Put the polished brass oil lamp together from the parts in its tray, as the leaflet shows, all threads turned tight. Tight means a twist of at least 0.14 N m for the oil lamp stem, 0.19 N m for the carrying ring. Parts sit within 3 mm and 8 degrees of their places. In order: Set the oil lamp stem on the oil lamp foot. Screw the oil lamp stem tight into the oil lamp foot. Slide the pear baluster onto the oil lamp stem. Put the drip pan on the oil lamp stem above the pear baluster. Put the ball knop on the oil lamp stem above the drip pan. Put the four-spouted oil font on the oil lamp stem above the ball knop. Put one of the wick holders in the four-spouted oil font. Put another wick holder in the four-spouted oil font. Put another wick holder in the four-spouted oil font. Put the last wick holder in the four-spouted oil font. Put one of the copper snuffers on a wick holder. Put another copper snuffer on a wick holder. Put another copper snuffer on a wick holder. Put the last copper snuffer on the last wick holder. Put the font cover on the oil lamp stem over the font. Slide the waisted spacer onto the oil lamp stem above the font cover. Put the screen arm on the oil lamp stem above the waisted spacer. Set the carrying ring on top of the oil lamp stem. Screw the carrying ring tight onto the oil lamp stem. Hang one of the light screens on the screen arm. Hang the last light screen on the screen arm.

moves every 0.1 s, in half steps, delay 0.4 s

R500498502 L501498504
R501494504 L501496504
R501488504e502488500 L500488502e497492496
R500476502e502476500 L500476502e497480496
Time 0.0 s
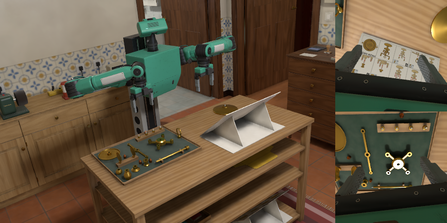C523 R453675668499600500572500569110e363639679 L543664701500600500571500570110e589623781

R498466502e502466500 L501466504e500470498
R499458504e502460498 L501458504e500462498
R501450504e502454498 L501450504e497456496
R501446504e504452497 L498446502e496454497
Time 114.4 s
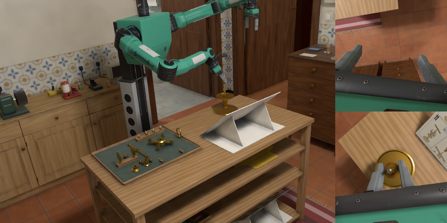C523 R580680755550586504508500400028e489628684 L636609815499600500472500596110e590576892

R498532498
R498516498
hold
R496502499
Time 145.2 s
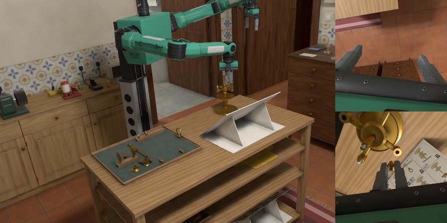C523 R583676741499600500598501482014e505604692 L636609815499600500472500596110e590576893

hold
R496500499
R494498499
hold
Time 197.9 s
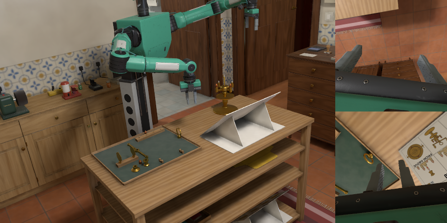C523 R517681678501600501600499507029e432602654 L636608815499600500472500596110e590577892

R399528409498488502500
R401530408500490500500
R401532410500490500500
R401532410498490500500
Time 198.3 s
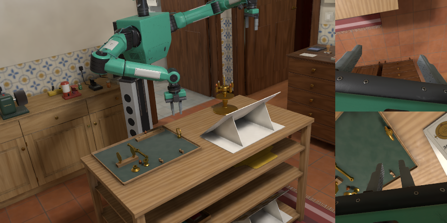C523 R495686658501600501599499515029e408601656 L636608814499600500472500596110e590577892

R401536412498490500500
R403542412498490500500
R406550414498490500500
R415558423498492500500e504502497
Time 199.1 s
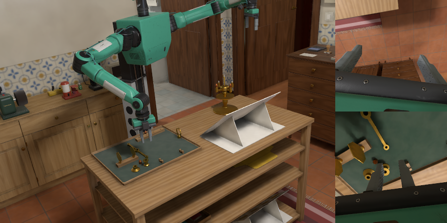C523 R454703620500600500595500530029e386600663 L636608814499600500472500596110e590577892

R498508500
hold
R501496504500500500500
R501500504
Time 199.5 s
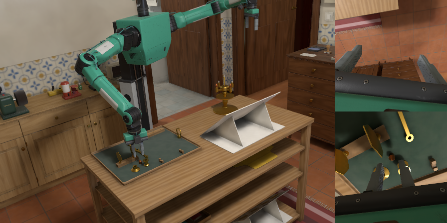C523 R445715611500600500594500533029e389603662 L636608814499600500472500596110e590577892

R503518504
R503538506
R503546506
R500542502
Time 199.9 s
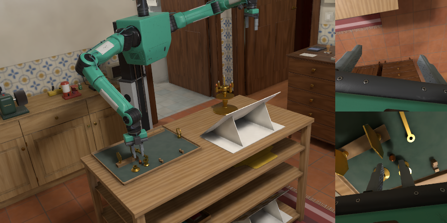C523 R445715611500600500594500534029e390604662 L636608814499600500472500596110e590577892

R500522502
R498506502
hold
hold
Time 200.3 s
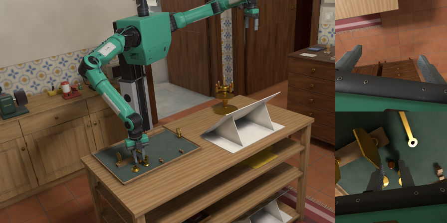C523 R445724612500600500594500534029e393607661 L636608814499600500472500596110e590577892

hold
hold
R502496502
R503496504
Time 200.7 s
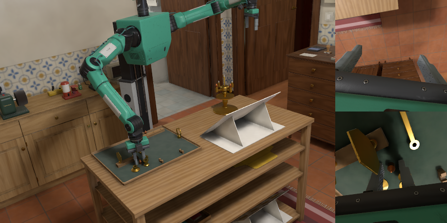C523 R445726612500600500594500534029e395608660 L636608814499600500472500596110e590577892

hold
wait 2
R500498502500500500471
hold
hold
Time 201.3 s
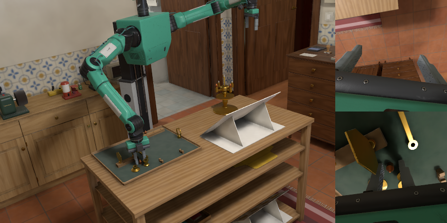C523 R446726612500600500594500534029e395608660 L636608814499600500472500596110e590577892

hold
R498484502
R501460506
R513434520
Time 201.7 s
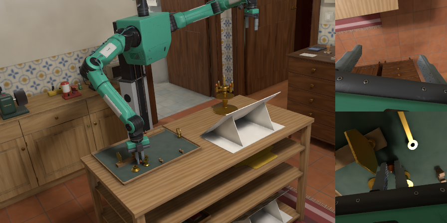C523 R446726612500600500594500534014e395608660 L636608814499600500472500596110e590577892

R530414542
R551410566
R566422584
R573434595
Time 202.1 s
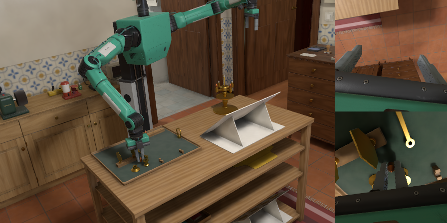C523 R446721613500600500594500534014e393607661 L636608814499600500472500596110e590577892

R578444601
R581450604502500500500e525496489
R581456604e542496482
R581458604
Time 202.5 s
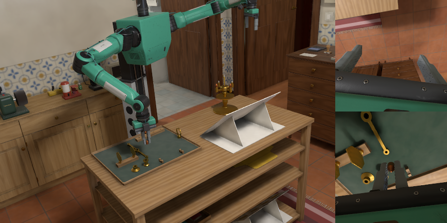C523 R458703627500600499594500534014e386601663 L636608815499600500472500596110e590577892

R583462606
R581466606
R581468606
R583470606
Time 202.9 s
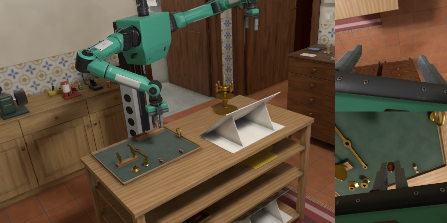C523 R475693648500600500594500534014e390599661 L636608814499600500472500596110e590577892

R583470606e605506482
R583472608e615504487
R583474606e622504494
R583476606
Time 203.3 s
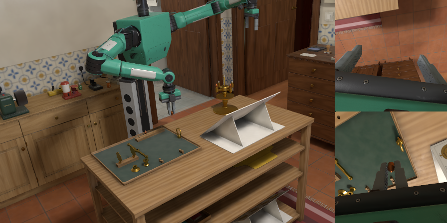C523 R493686670500600500594500534014e403601657 L636608814499600500472500596110e590577892

R583476606
R581478606
R583478606
R583480604e632500539
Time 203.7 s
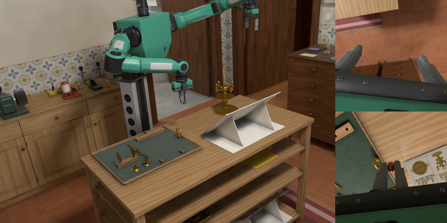C523 R511681693500600499594500534014e426602654 L636608814499600500472500596110e590577892

R583480606
R583482608
R583484606
R581486604
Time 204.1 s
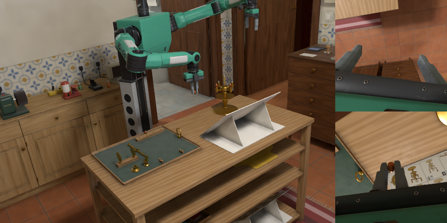C523 R529676715500600500594500534014e453605658 L636609815499600500472500596110e590577892

R581486604
R580490602
R576496597
R563502582
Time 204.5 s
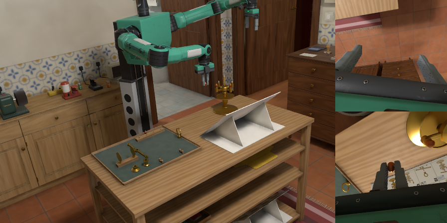C523 R548673738500600500594500534014e480605670 L636609815499600500472500596110e590577892

R546506558
R527508533
R508504511
hold
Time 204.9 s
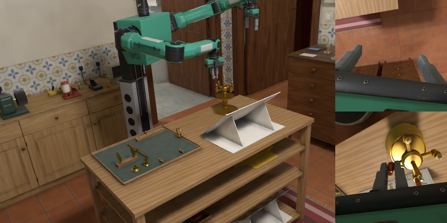C523 R565672760500600500594501534014e502606688 L636609815499600500472500596110e590577892

hold
hold
R498498500
hold
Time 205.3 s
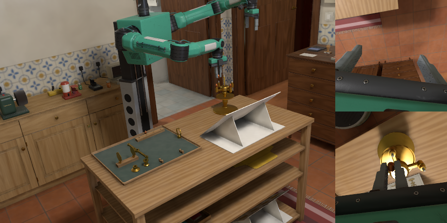C523 R570673766500600500594500534014e508607697 L636609815499600500472500596110e590577892

R496498499
R494498499
hold
hold
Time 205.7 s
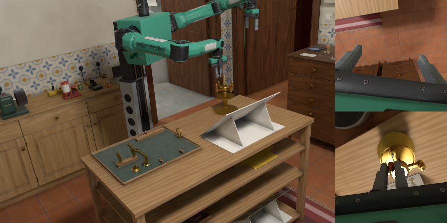C523 R570673766500600500594500534014e508607697 L636609815499600500472500596110e590577892

hold
R501508508500500502500
R504518516
R502524514
R499522506500500500500
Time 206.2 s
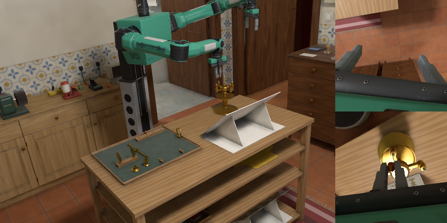C523 R570673766500600500594500534014e508607697 L636609815499600500472500596110e590577892

R496520501
R496518499
R496516499
R498512500
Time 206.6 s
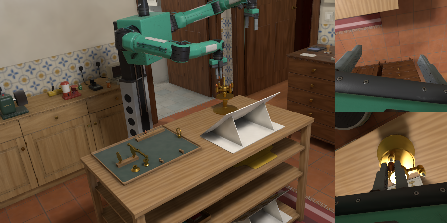C523 R571677768499600500594501534014e509609699 L636609815499600500472500596110e590577892

R498506500
hold
hold
hold
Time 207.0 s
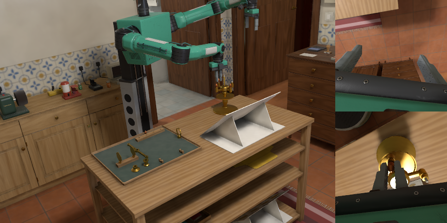C523 R570681768499600500594501534014e509612700 L636609815499600500472500596110e590577892

hold
R496500499
hold
hold
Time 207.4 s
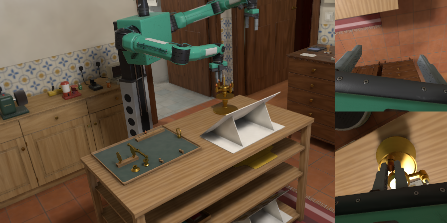C523 R571682769499600500594501534014e509612700 L636609815499600500472500596110e590577892

hold
R496498499500500500515
hold
hold
R498498500
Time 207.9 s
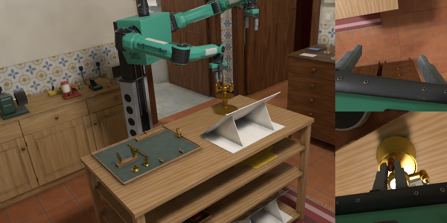C523 R570682768499600500594501534014e509612700 L636609815499600500472500596110e590577892

R498488500
R498468500
R489456495
R474456485500498500500
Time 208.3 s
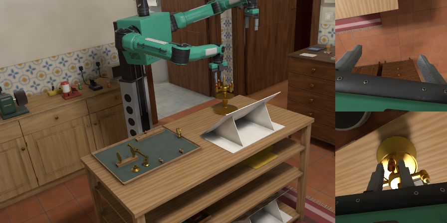C523 R570682768499600500594501534029e509612700 L636609815499600500472500596110e590577892

R447468469
R418482448500496500500
R394496433500494500500
R381506425500494500500
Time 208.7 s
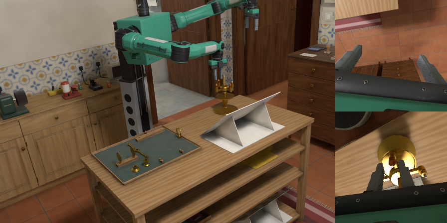C523 R569676768499600500594501534029e509609699 L636609815499600500472500596110e590577892

R379512425500494502500
R379516427500494502500
R379520427500492502500
R379524425500492502500e382500435
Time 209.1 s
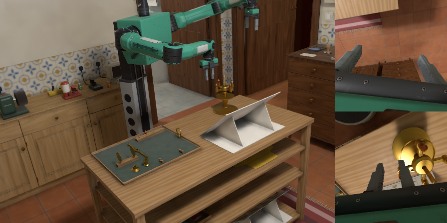C523 R552673756500600500593500537029e498607685 L636609815499600500472500596110e590577892

R381526425500494500500e375494442
R381526427500494500500
R381528427500492502500
R381532427500492502500
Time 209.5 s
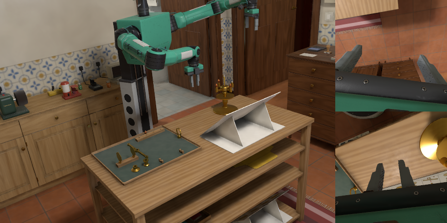C523 R527677741500600500591500542029e476607668 L636609815499600500472500596110e590577892

R384534429500492500500
R384536429498492500500
R384538429498492500500
R386542431500494500500e344478523
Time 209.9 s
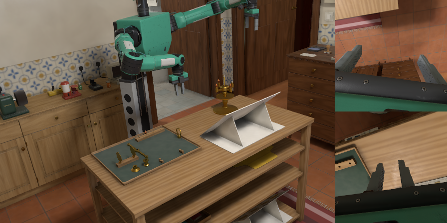C523 R502683725500600501588500547029e447606657 L636609815499600500472500596110e590577892

R390548432500494500500
R394554433498494500500
R399564437498494500500
R412572445500494500500
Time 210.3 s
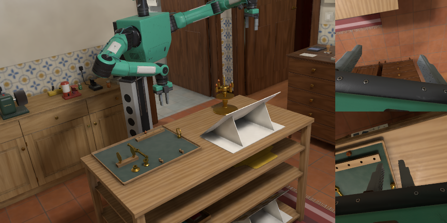C523 R477691710500600500586500552029e412605656 L636608815499600500472500596110e590577892

R432572457
R461562477
R485540492498498500500
R496518499
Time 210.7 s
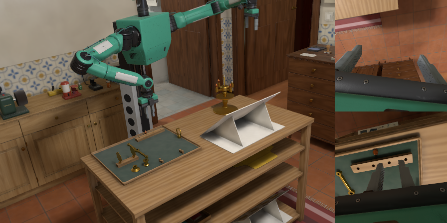C523 R455703696500600500583500556029e384601664 L636608815499600500472500596110e590577892

R498502500
hold
hold
hold
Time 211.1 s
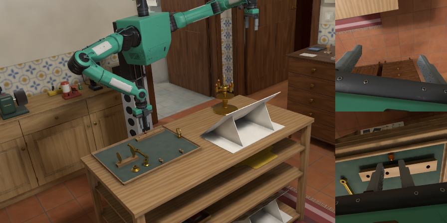C523 R448715691500600500582500557029e380601666 L636609814499600500472500596110e590577892

hold
R502498502
R502498502
hold
hold
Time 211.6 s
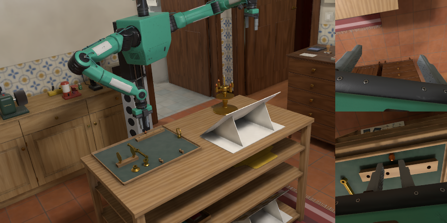C523 R448715691500600500582500557029e380601666 L636608814499600500472500596110e590577892

R500522500
R500544500
R500550500
R500542500e536516485
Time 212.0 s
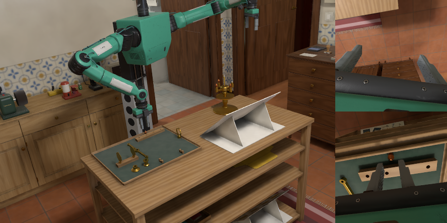C523 R448715691500600500582500557029e381601666 L636608814499600500472500596110e590577892

R498526500500502500500e525506489
Re510504497
hold
hold
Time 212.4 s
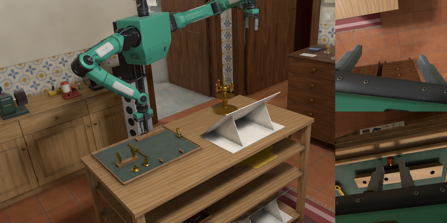C523 R449722691500600500582500557029e385605664 L636608814499600500472500596110e590577892

R500498502500500500471
hold
hold
hold
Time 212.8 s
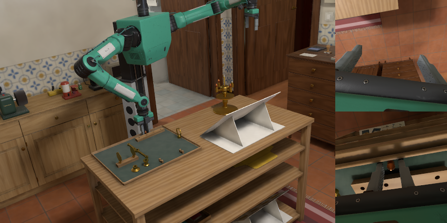C523 R448726691500600500582500557029e388606663 L636608814499600500472500596110e590577892

R498494500
R498474502
R500448502
R506416503
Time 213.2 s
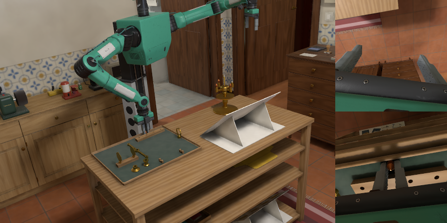C523 R449726691499600500582500557014e388606663 L636608814499600500472500596110e590577892

R515392508
R528380512
R539378517
R551380521
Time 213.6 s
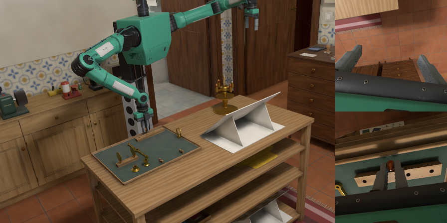C523 R449718691500600500582500557014e385604664 L636608814499600500472500596110e590577892

R560384524
R568388527
R575394530e578492461
R581400534e599484456 Le501498496
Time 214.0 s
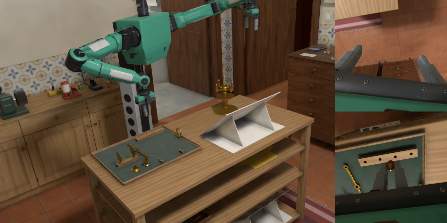C523 R456693694500600500583500556014e376598668 L636608815499600500472500596110e590577892

R588404537e615478454
R594410542e630470460
R597418544
R601426545
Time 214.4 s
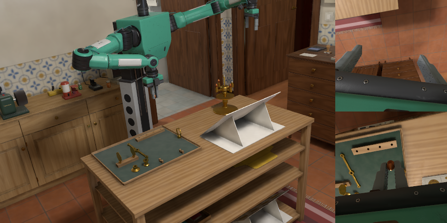C523 R471670699500600500583500556014e385597663 L636608814499600500472500596110e590577892

R605432548
R608440550
R610448552
R612458554e639470526
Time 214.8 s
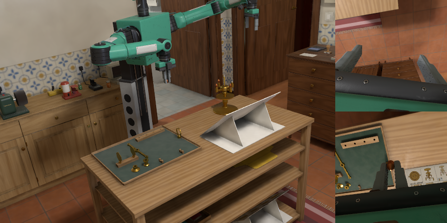C523 R491652707499600500583501556014e411591655 L636609814499600500472500596110e590577892

R615466557e634470535
R615476559e629480543
R615488559500498498500e624490552
R615500557e617502557
